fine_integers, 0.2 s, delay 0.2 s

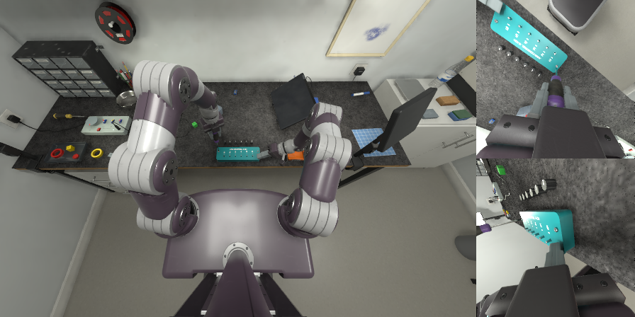R 409 -121 46, -1 81 -58, 2 -58 -81, 0. L 450 114 203, 1 0 -100, -45 89 0, 29. Base. Head 0 64. Camera 1 1 855, 44 0 -90, 0 -100 0
40939,-12121,4637,-21922,-218,20,0,44968,11396,20279,-7305,30457,-37,2921,0,0,0,0,11188

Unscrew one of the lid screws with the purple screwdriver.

40872,-12087,3800,-22169,-176,36,0,45010,11406,19539,-7832,30373,-69,35,24,6,0,4,11188
